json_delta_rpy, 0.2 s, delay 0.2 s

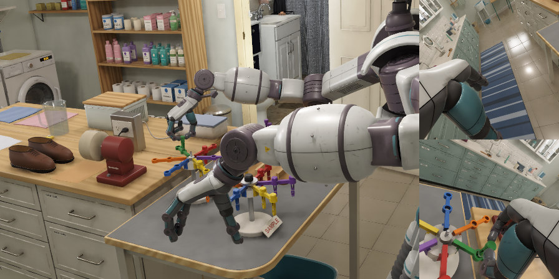R 852 -264 209, 4 7 -100, 73 68 7, 7, tips 24 37 133, 28 72 136, 9 56 79. L 423 600 336, 0 0 -100, -100 0 0, 119, tips 21 14 152, 30 -130 154, 6 -130 154. Base. Camera 3 1582 952, 35 -87 -35, -94 -33 -9

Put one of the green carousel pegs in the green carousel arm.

{"right": {"position": {"x": 0.0, "y": 0.1, "z": -6.8}, "grip": 0.00}}
